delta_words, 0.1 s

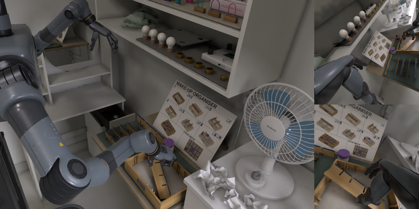R 56 782 770, -12 98 18, 95 6 30, 60, tips 17 8 124, 27 85 125, 6 85 125, -13 40 67. L -245 455 1214, 0 100 0, -100 0 0, 96, tips 17 13 122, 29 -106 123, 6 -107 125, -18 -107 121. Base. Camera 1669, 3 54 84, 100 -6 0

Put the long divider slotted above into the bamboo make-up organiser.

R right 1 down 7 cw 1 open 1t500500500i501500500m500500500r500500500 L right 0 B500500500
